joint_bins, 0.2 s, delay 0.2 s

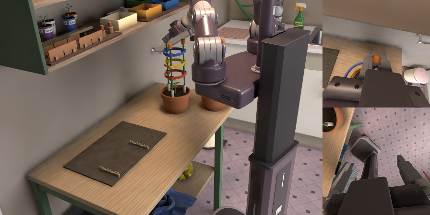R joints 72 -8 28 131 0 29 -36, 131 -406 401, 0 0 -100, -58 -82 0, 94. L joints -43 58 0 66 113 -47 -76, 616 -130 421, 75 21 -62, 26 -96 -1, 19. Torso joints 927. Base. Camera -712 1148 977, 65 -59 -47, -69 -72 -6

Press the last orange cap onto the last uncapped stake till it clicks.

127 128 128 128 128 128 129 255 128 131 128 125 127 129 129 0 128 128 128 128
